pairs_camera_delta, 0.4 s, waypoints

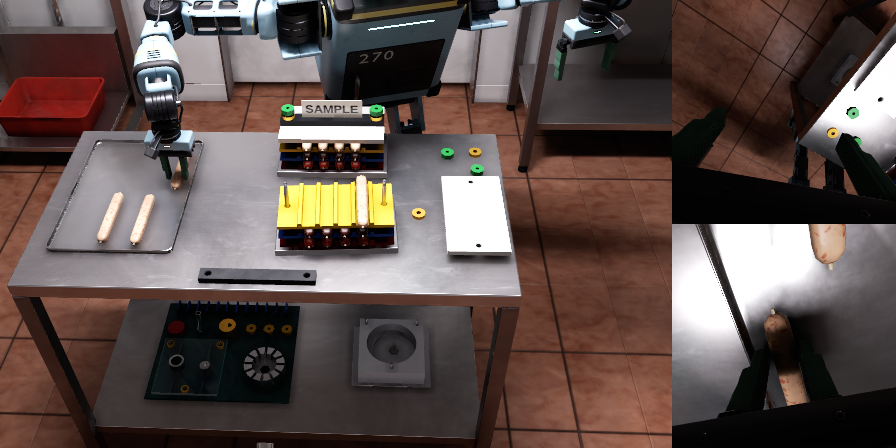R -402 -127 1899, 3 72 70, -100 -2 7, 32. L 562 -353 1712, 3 73 68, -96 22 -19, 110. Base. Camera 1228, -3 -73 -69

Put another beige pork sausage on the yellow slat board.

R: position x=+0 y=+5 z=+5 rotation rx=-0.1 ry=+0.0 rz=+0.0 grip=-6 | L: position x=+0 y=+0 z=+0 | base forward=+0 left=+0 turn_left=+0.0
